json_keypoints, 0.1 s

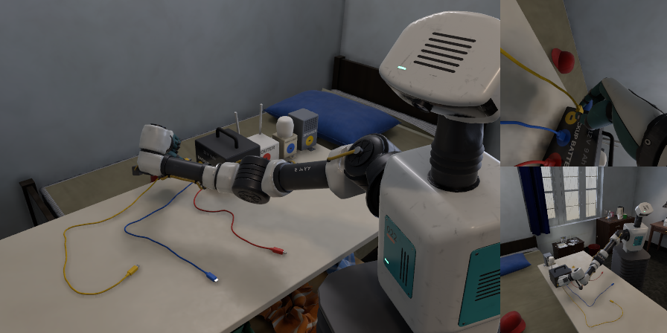R 364 -783 82, -63 -25 -73, 38 -93 -1, 5, tips 15 33 125, 16 60 126, 7 45 63, -10 43 56, -22 41 51. Base. Camera 448 442 767, -21 -84 -51, -97 25 -1
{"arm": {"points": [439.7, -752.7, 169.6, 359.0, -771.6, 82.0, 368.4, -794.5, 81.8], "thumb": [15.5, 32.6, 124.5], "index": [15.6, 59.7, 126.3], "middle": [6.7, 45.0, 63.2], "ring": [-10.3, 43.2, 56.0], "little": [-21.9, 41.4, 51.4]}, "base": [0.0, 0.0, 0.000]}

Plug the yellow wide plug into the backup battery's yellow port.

{"arm": {"points": [438.4, -752.4, 169.2, 358.0, -773.8, 82.2, 365.5, -792.3, 82.0], "thumb": [16.4, 42.7, 121.3], "index": [17.1, 49.8, 123.3], "middle": [6.7, 44.6, 63.6], "ring": [-10.4, 43.4, 55.6], "little": [-21.2, 40.6, 52.1]}}
